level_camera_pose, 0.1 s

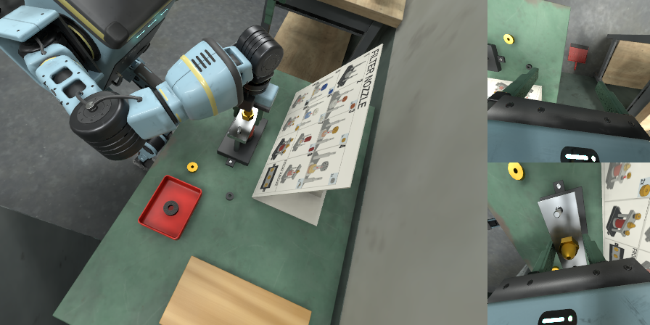R 65 536 398, 0 100 0, 92 0 -39, 52. L 145 454 743, 0 100 0, 43 0 90, 110. Base. Camera 650, 9 90 43, 99 -10 0
R516634349500600500592500461052 L536613436500600500543500590110 B500500500

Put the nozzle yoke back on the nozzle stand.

R516634349500600500592500461067
